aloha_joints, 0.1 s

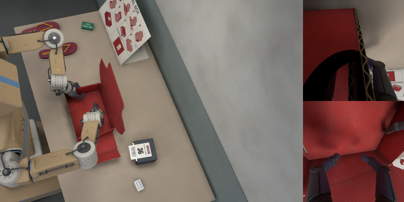R joints 99 7 -120 86 -35 -3 77, 476 -7 65, 27 40 -87, -12 92 38, 55, tips 0 -44 147, 0 28 147. L joints 93 7 -123 111 -69 -43 106, 419 147 22, 55 3 -83, -2 100 2, 3, tips 0 12 145, 0 -8 145. Torso joints 469. Base. Camera 234 -586 1760, 29 30 -91, 93 -32 19
[1.620, 0.128, -2.141, 1.941, -1.211, -0.746, 1.854, 0.03, 0.000, 0.012, 0.145, 0.000, -0.008, 0.145, 1.720, 0.129, -2.088, 1.496, -0.615, -0.054, 1.336, 0.44, 0.000, -0.044, 0.147, 0.000, 0.028, 0.147, 0.469, 0.000, 0.000, 0.000]

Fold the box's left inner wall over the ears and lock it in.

[1.600, 0.117, -2.161, 1.934, -1.210, -0.795, 1.870, 0.00, 0.000, -0.008, 0.135, 0.000, 0.019, 0.129, 1.808, 0.244, -2.049, 1.619, -0.635, 0.088, 1.363, 0.39, 0.000, -0.036, 0.146, 0.000, 0.035, 0.147, 0.468, 0.000, 0.000, 0.000]
